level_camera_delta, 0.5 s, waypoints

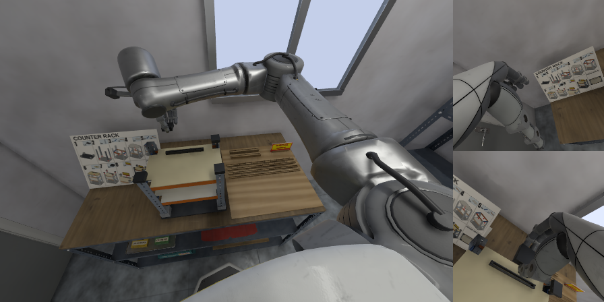R -217 342 448, 3 100 -8, -13 9 99, 32, tips 15 26 134, 25 75 135, 7 75 135, -11 69 131. L -592 166 193, 0 100 0, 39 0 -92, 104, tips 9 10 133, 25 -112 135, 7 -113 135, -11 -113 131. Base. Head -23 47. Camera 1599, 0 73 68, 100 0 0

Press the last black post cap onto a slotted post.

R426532495510498503485t498515496i499491498m500494499 L500500500500500500500 B500500500 E499500
